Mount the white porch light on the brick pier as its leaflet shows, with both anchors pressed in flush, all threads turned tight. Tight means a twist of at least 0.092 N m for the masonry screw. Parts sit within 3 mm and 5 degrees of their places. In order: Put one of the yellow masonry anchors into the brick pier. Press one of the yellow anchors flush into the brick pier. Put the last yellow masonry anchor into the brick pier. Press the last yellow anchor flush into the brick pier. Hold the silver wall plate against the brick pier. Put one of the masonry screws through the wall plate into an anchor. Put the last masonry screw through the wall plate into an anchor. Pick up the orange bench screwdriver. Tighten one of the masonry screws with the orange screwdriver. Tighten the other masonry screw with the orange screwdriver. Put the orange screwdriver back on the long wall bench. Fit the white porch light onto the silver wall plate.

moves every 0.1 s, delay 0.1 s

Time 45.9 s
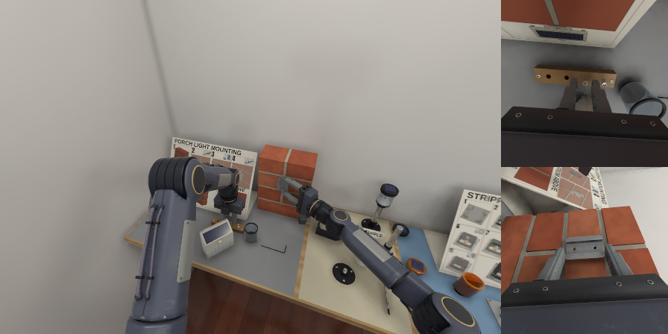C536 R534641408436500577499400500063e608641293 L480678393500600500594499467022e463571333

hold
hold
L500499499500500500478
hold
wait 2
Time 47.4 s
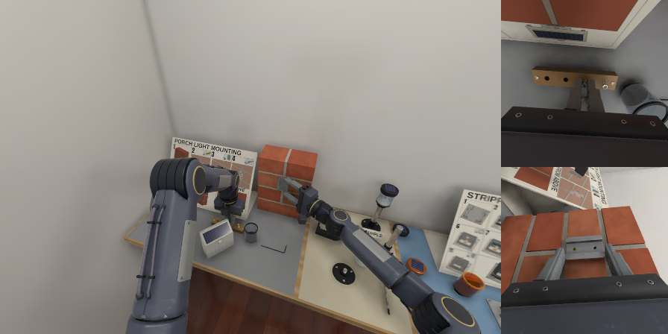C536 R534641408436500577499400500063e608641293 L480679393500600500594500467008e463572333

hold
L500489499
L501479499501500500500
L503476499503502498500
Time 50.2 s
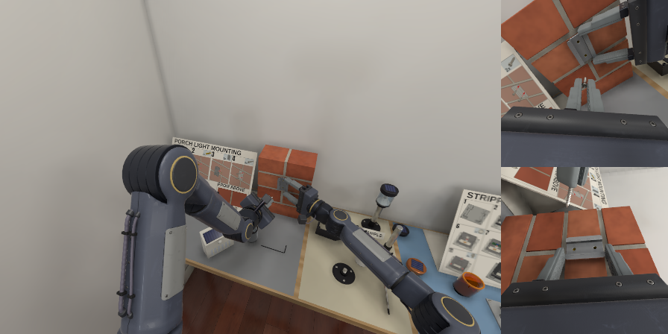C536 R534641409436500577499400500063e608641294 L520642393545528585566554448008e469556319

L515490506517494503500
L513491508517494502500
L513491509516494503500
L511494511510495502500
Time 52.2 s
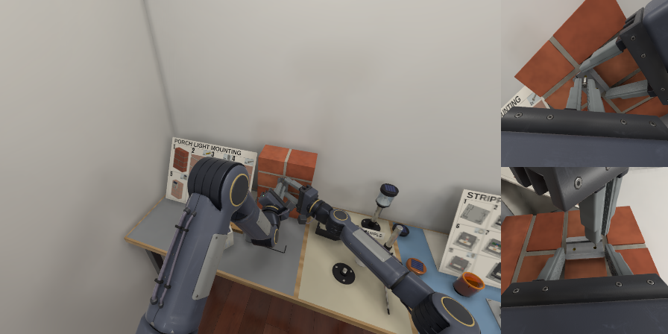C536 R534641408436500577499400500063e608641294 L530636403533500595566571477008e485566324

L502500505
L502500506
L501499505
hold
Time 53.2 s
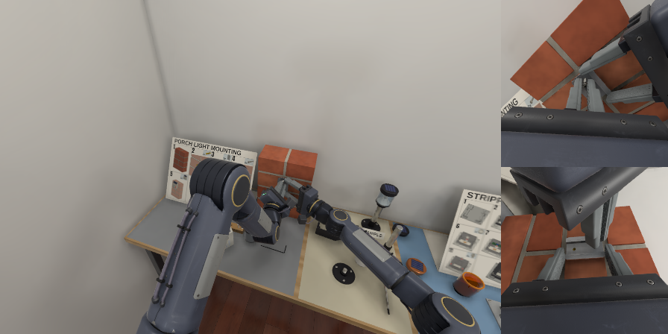C536 R534641409436500577499400500063e608641294 L531637407532497595568571479008e487569326

L502500507
hold
R500499500500500500500
L500499501
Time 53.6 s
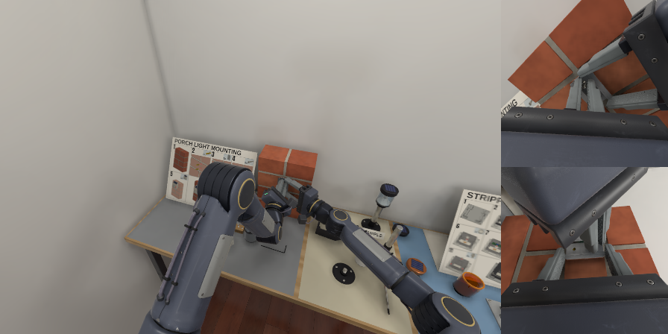C536 R534641409436500577499400500063e608641294 L532637409531495595569570482008e488571327

hold
L500499500501500500510
L500499500501500500506
hold
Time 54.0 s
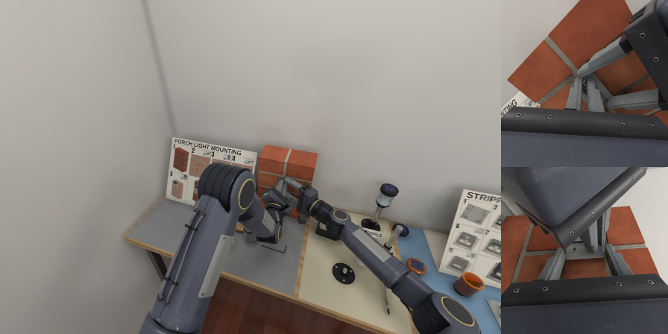C536 R534641409436500577499400500063e608641294 L532637410530494595569570482008e488571327

hold
L500500498
L496500488499500500500
L491500478498501500500
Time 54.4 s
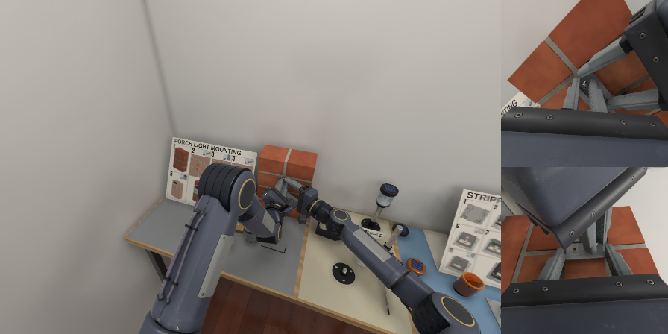C536 R534641408436500577499400500063e608641294 L531637408530495595569570482014e488570326

L489502479494503500500
L488506484489506500500
L487508488485507500500
L486509490484508500503
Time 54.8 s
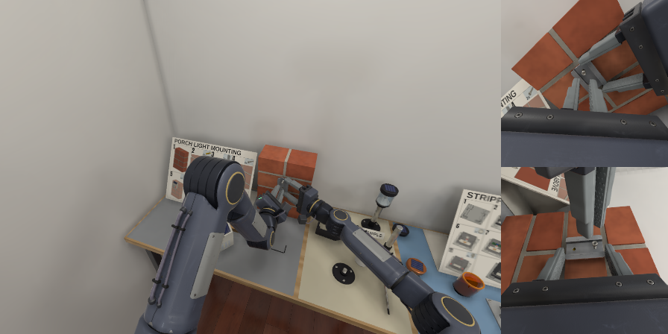C536 R534641408436500577499400500063e608641294 L526639400537509592567566467014e480563323

L487509491484508500500
L486510491483508501500
L486510492483507502500
L486510493484507503500
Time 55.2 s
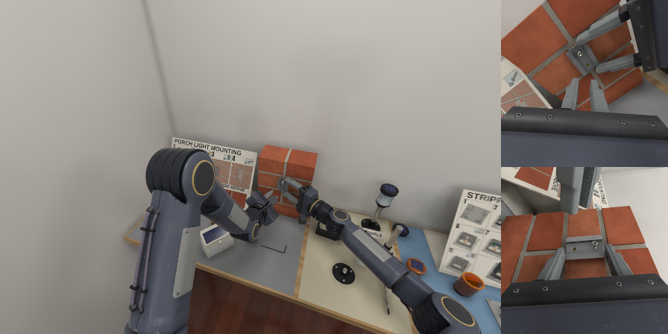C536 R534641409436500577499400500063e608641294 L520644397547531583561556444017e467557320

L485510494484507503500
L485510495483506504500
L484511495483506505500
L484511495484506506503
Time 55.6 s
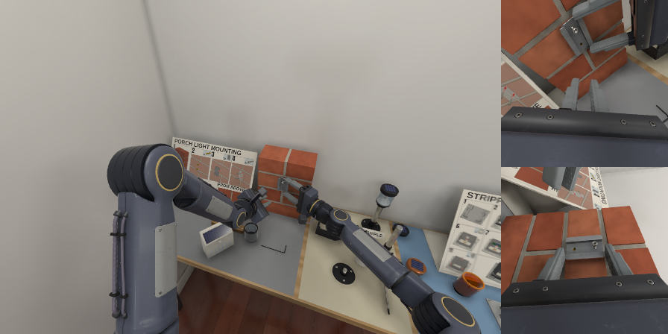C536 R534641409436500577499400500063e608641294 L514649395552553567552543426017e454555318

L483512495484505507500
L483512496484504507504
L483511497484503508500
L482511497484502509500
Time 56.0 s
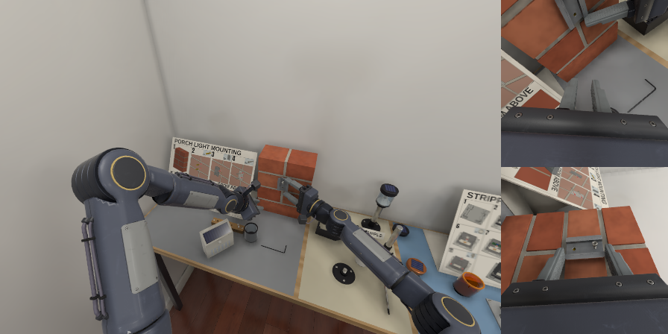C536 R534641408436500577499400500063e608641294 L507654394548572549543529415021e436562321

L484512496485502510500
L484513496485502510500
L485513496486500511500
L484513497486499512500
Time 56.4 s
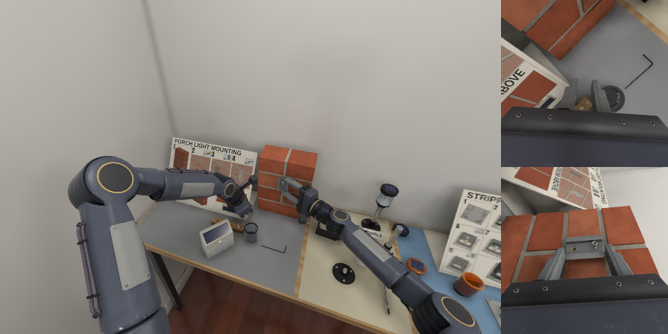C536 R534641408436500577499400500063e608641294 L499660393537588530539515409021e433568325

L485513497487499513500
L484514497488498513500
L486514497489497513500
L486515497489496513500
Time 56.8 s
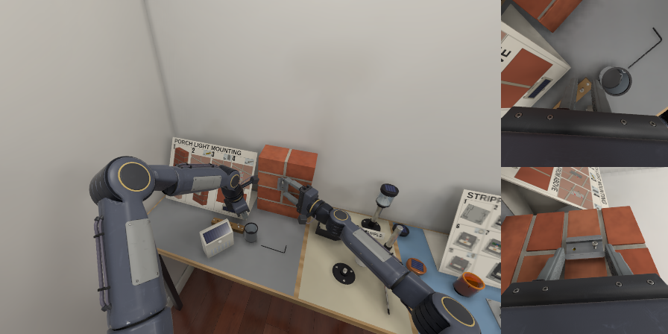C536 R534641408436500577499400500063e608641294 L492666392518597513539505408021e439571330

L486514497489496514500
L487513497490496513500
L493508497494497509500
L498502498498499503500
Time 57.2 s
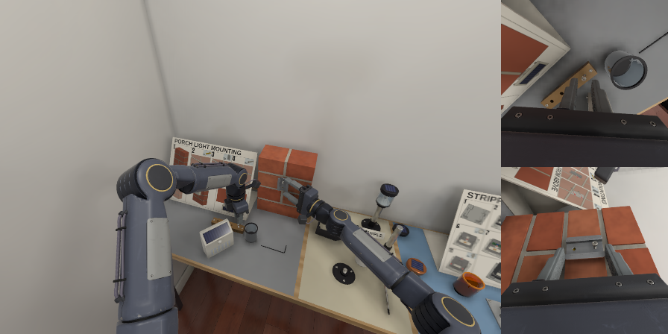C536 R534641408436500577499400500063e608641293 L487672391501600500544500410021e446575335

L499499499
hold
L500500500
L500506500
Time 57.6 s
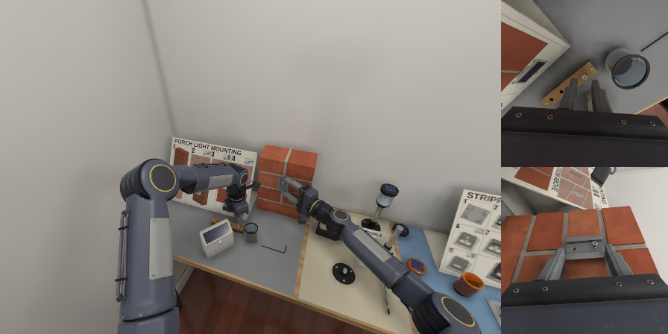C536 R534641408436500577499400500063e608641294 L487672391500600500544500410021e446576335

L500513500
L500515500
L500513499
L500507499
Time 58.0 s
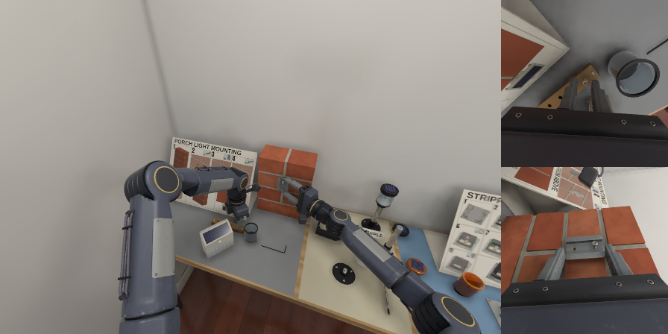C536 R534641408436500577499400500063e608641294 L487678391500600500544500410021e447579337

hold
hold
L500499499500500500479
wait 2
L500500499
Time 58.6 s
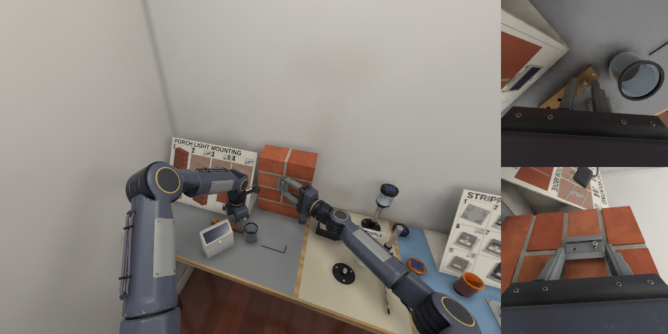C536 R534641408436500577499400500063e608641294 L487679391500600500544500410018e447579337

hold
hold
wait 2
L500490499
L500480499501500500500
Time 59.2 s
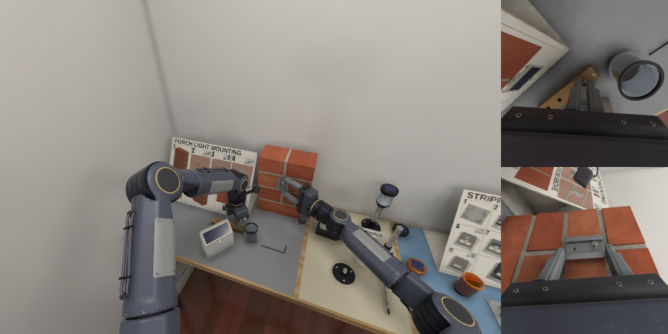C536 R534641408436500577499400500063e608641294 L487678391500600499544499410008e447578337

L503476499502501497500
L506480499503501494500
L509484500506500489500
L511487499508500486500
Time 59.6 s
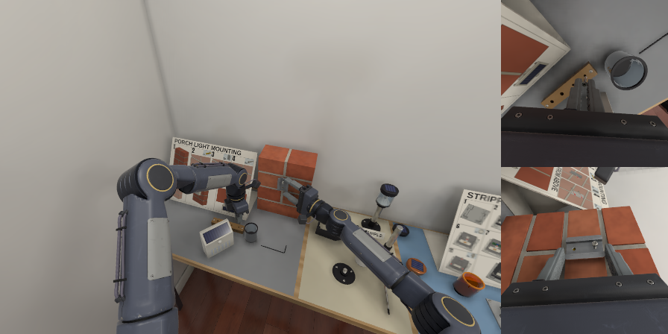C536 R534641408436500577499400500063e608641294 L489669391506600503543500410008e443573332

L513487499509500484500
L515488499509500484500
L515488499509499484500
L515489499509498484500
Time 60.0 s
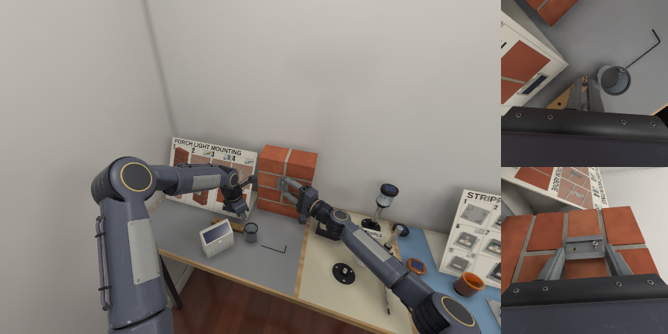C536 R534641408436500577499400500063e608641294 L495664391529594517544502410008e434570327

L515490498509497485500
L516490498509496485500
L516490498509496485500
L516490499509496485500
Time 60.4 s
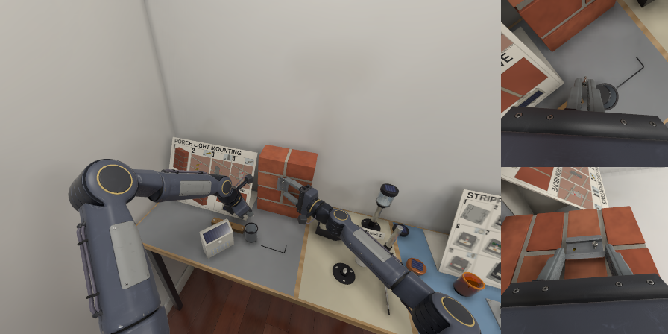C536 R534641409436500577499400500063e608641294 L502660391548582531549504413008e428570324

L516491499509495486500
L516491499509494486500
L515491499509493486500
L515491499509492487500
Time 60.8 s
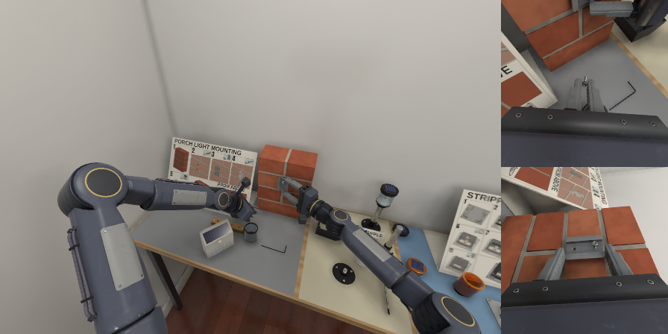C536 R534641409436500577499400500063e608641294 L509656391561565545557504418008e424571324

L516491500510491487500
L515491500510491488500
L514492500509490489500
L513492501509489489500
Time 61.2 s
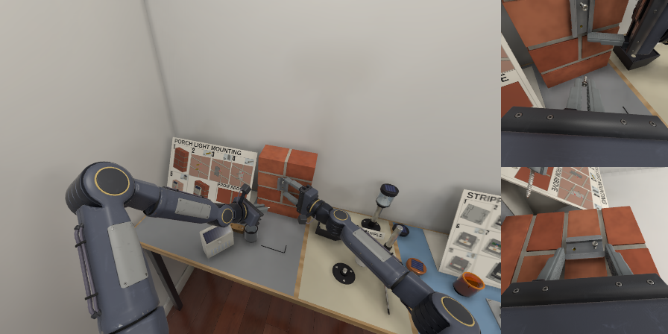C536 R534641409436500577499400500063e608641294 L515653391564546562568503427008e430571327

L513492502510489490500
L513492503510488491500
L512492503510488492500
L512493504510487492500
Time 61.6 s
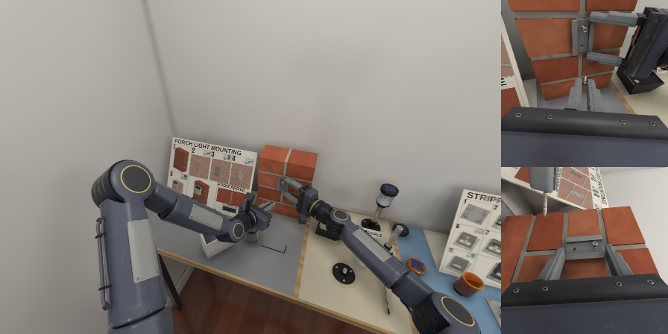C536 R534641409436500577499400500063e608641294 L521650392557527577580502440008e439576333

L511493505510487493500
L511493506511486494500
L509493507510487494500
L509494508509488495500
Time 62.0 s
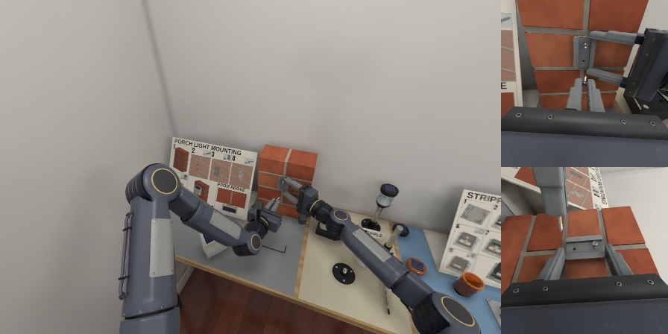C536 R534641408436500577499400500063e608641294 L526647395542509590590501457008e450585340

L508495511506491497500
L507497512503496498500
L503498508
L501499503
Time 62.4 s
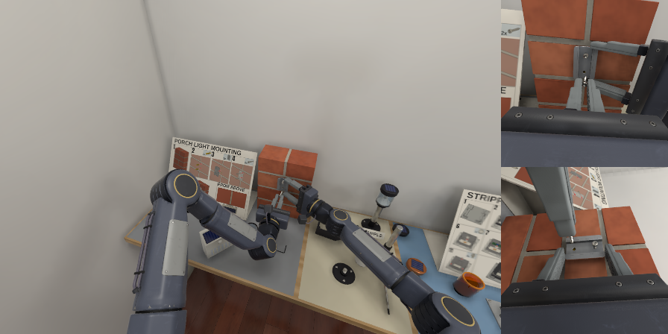C536 R534641408436500577499400500063e608641294 L529646400533500595595500467008e455589343

hold
hold
L500500504
L500500509
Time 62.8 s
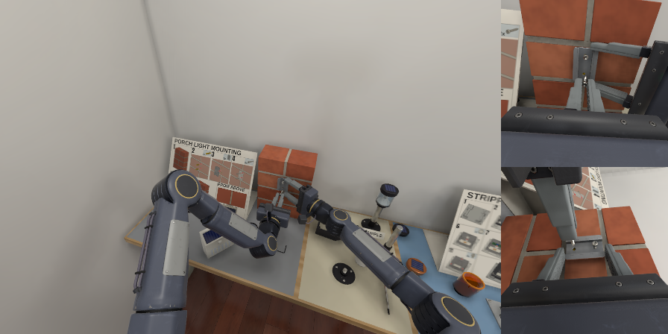C536 R534641408436500577499400500063e608641294 L529646401533500594594500467008e455589343

hold
L500500501
hold
hold
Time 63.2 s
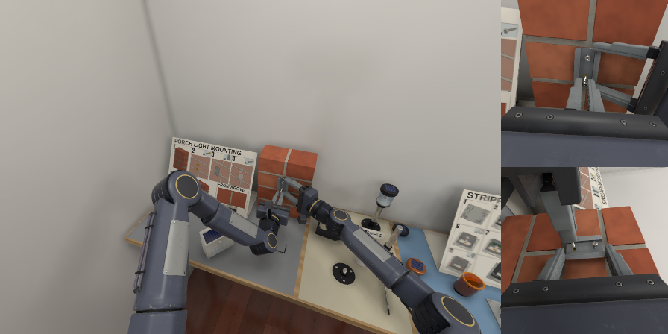C536 R534641408436500577499400500063e608641294 L529646403533500594594500467008e455589343

L501499502
L502499505
L502499506
L502499505
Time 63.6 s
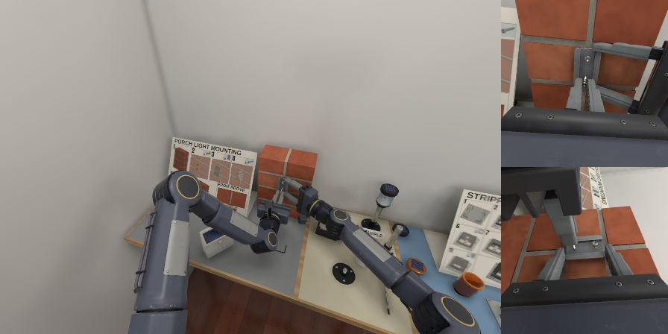C536 R534641408436500577499400500063e608641294 L530646405533500594594500467008e456590343

hold
L500499500
hold
hold
L502499502500495501500
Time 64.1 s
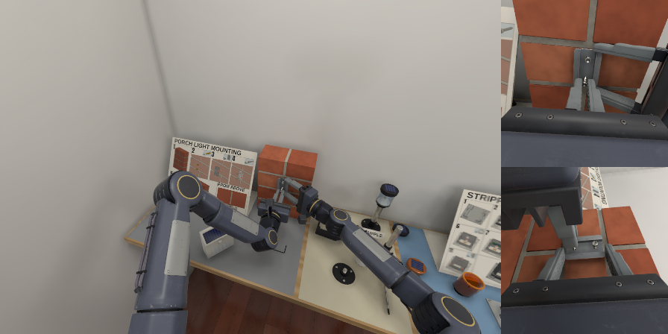C536 R534641408436500577499400500063e608641294 L530646406533500594594500467008e456590343

L504499504500492501500
L504499506500494500500
L503499507500497500500
hold
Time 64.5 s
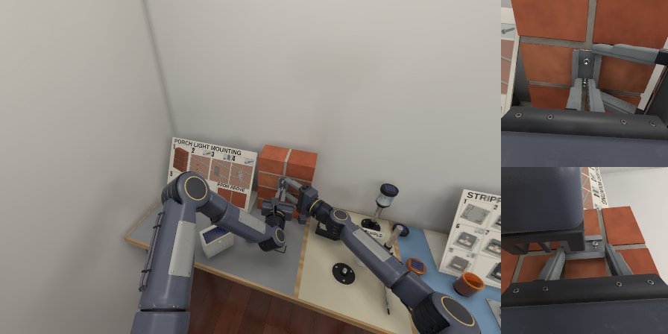C536 R534641408436500577499400500063e608641294 L531646409525501597597500475008e461591344

L501498502
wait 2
R500499500500500500515 L501498502501500500510
L501498502501500500506
hold
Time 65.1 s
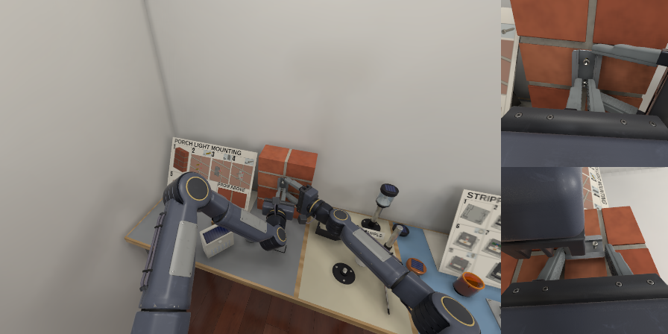C536 R534641409436500577499400500063e608641294 L532646409524501597597501476008e461592344

hold
L500500499
hold
R501499491 L497499496
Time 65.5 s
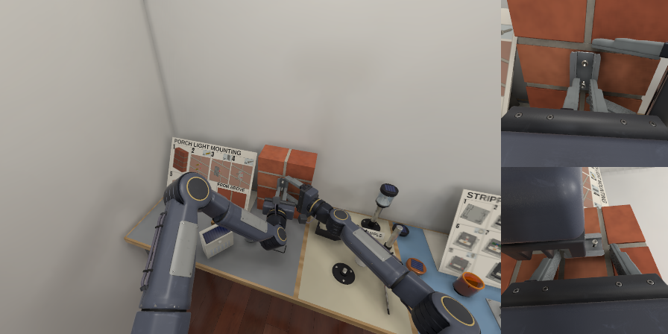C536 R534641409436500577499400500078e608641294 L532646409524500597597501476014e461592344

R505499477 L496499489
R509499469499501501500 L495499484
R510499467499502502500 L494499483
R511500471497505504496 L495499488
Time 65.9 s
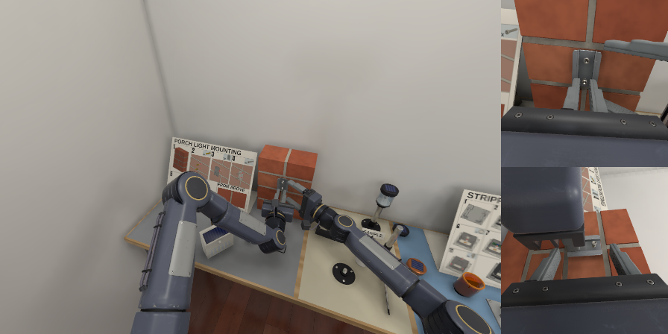C536 R537641399437500578500400501078e616641285 L530646405524500597597501476014e460590343

R514501475494508508500 L498499494
R516502478493510511494
R517503478492512512500
R517503479492512511497e512501481
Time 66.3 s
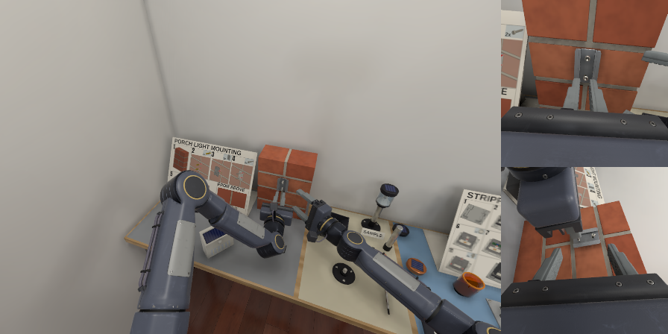C536 R544642389448500585514401509072e623643276 L529646403524500597597501476014e460590343

R519503479491512512500
R519503480492511512497
R519503480492511511500
R520503480492512511497
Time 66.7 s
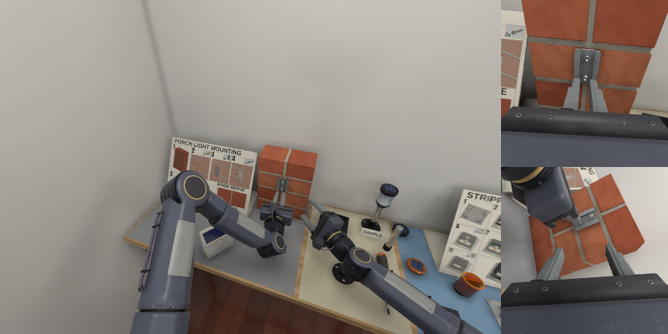C536 R552644380464504593533407517066e628643267 L529646403524500597597501476014e460590343

R521504480492512511500
R521505479491512512497
R520504480491512512500
R520505481492512511500
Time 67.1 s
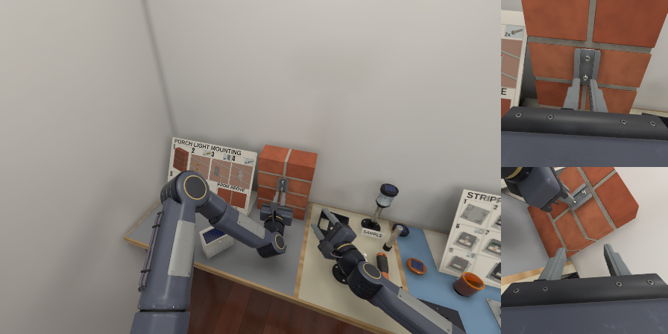C536 R561646371480512597552417521060e630644260 L529646403524500597597501476014e460590343

R521506481492512511500
R522506480492512512495
R522505480492512512500e502505486
R522506481491513512497e502505488
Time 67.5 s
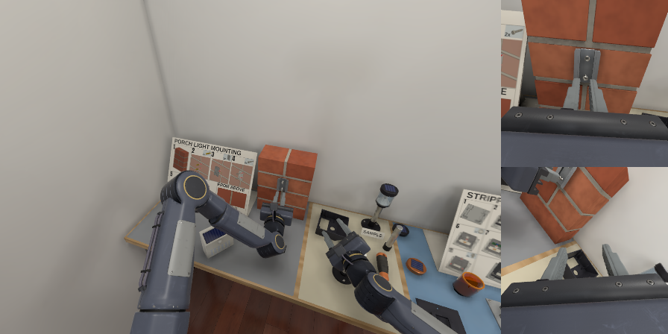C536 R571649363494521598570431519055e632646253 L529646403524500597597501476014e460590343

R522507481491512512500
R521508481491512512500
R522508481492512511500
R521507482492512511496
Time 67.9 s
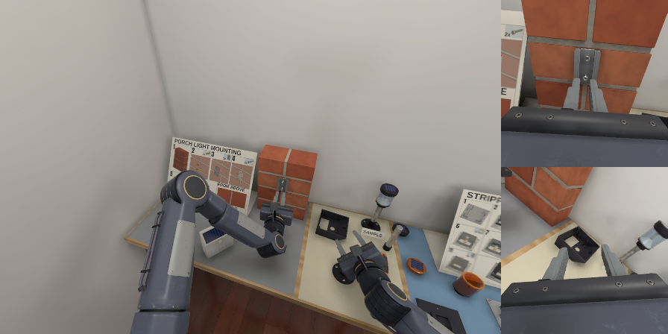C536 R581652355507534594584447514052e633647247 L529646403524500597597501476014e460590343

R522508482491512511500
R522509482491512511500e501501489
R523509482492512512500
R522510483492512512500
